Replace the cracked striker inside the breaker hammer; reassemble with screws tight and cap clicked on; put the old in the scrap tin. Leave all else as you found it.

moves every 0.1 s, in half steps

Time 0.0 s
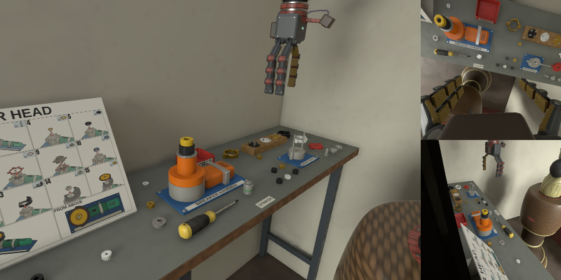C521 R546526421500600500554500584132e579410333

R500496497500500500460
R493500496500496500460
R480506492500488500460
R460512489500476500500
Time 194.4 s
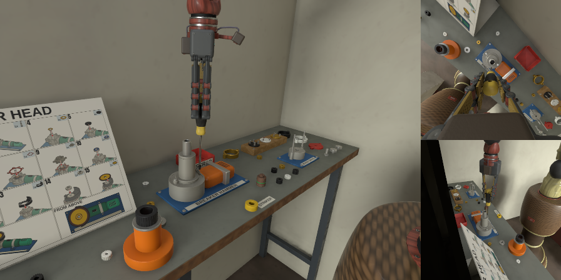C521 R493537409500600499493501600031e557417341

R500494534503380500500
R494494525501382501500
R493494518501382501500
R494492511501382501500
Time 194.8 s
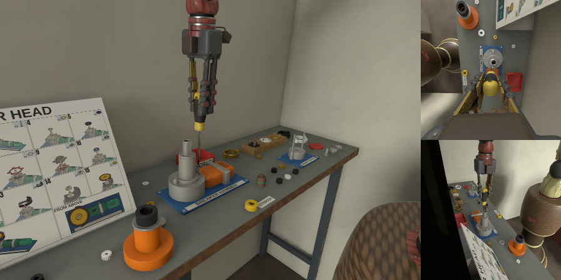C521 R492536414500600500422500562031e556419345

R499496507503386500500
R500496503501404501500
R501496501500428500500
R501498499500460500500
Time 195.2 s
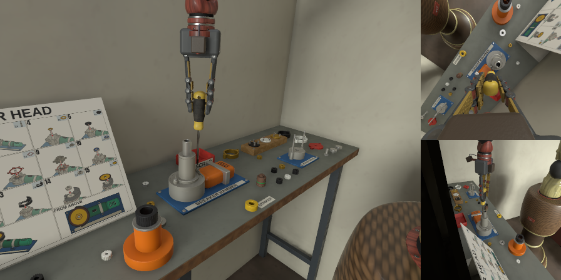C521 R492536415500600500400500507031e555419345

R501502499
hold
R501500499
hold
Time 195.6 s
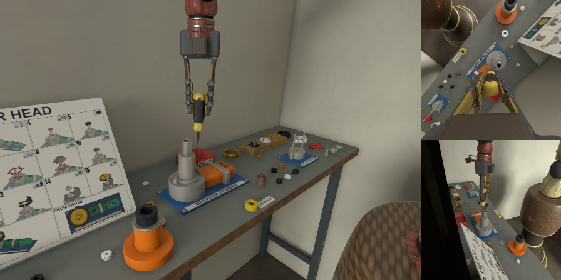C521 R492537415500600500400500504031e555419346

R503500497
hold
hold
hold
R503506503500506500500
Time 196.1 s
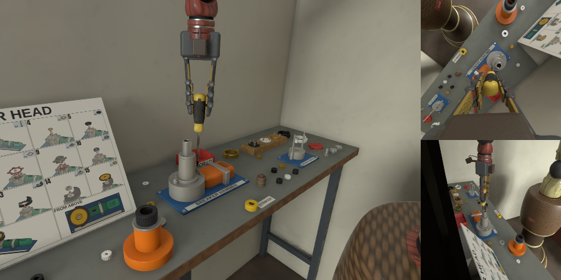C521 R492537415500600500400500504031e555419346

R503514506500514500500
R501520504
R501518501500514500500
R503512497500550500500
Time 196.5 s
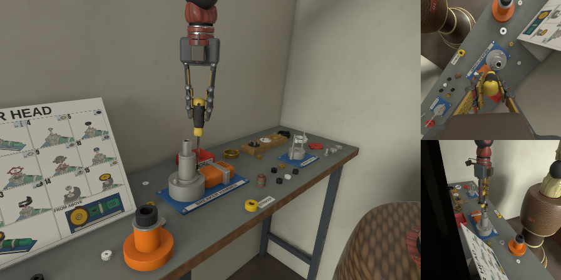C521 R492541416500600500401500511031e554421347

R501506496500594500500
R501506496500620500500
R500504497500626500500
R500504497500626500500
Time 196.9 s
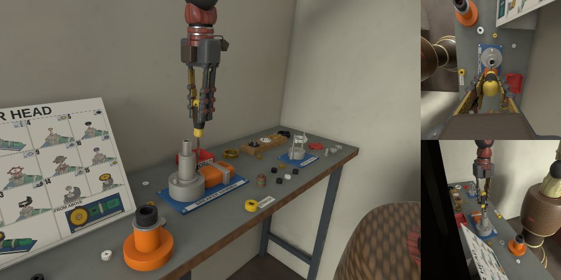C521 R492541416500600500434500575031e553421347

R500504497500626500500
R500504497500628500500
R501504499501628501500
R500504500501628501500
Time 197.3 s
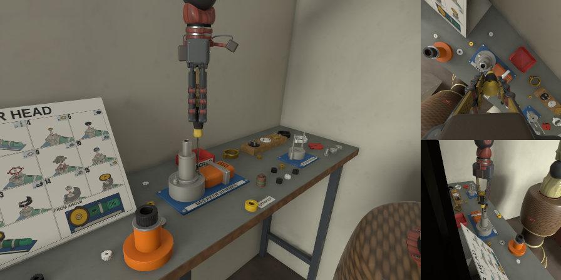C521 R491541415501600500516500599031e553421348

R500504500501628501500
R500504500501628501500
R501504501501626501500
R501504501501626501500
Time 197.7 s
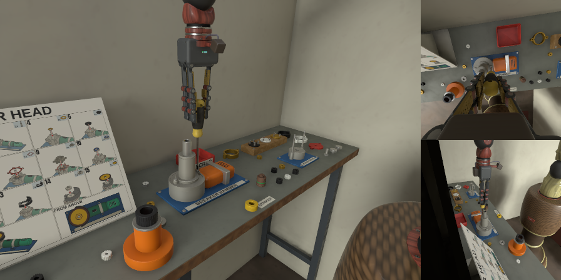C521 R491541416500600500586500551031e553421348

R501504501501626501500
R503504500501628501500
R504504501501628501500
R506504500501628501500
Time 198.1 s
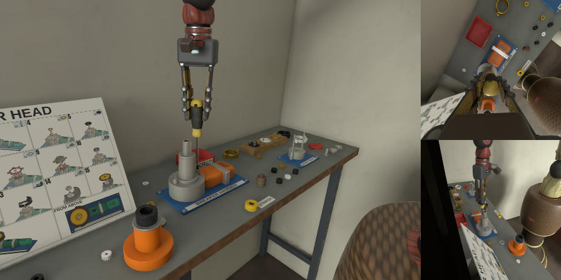C521 R491541416500600500594500467031e552422348

R506504500501628501500
R506504500501628501500
R506504500501626501500
R504504499503626500500
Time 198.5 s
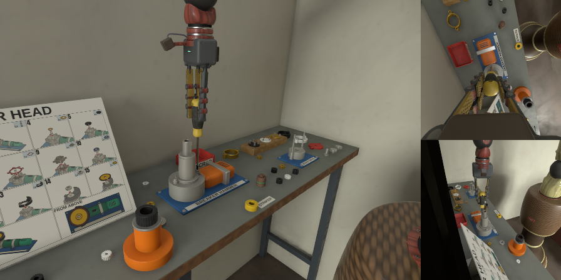C521 R491541417500600499535500406031e553421349

R504504499501620499500
R504504499501580501500
R504504499501534501500
hold
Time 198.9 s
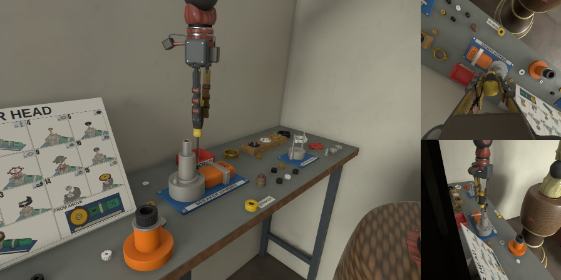C521 R491541417500600500479500402031e553421348

hold
R503494497
R503486497501492501500
R501484499501450501500
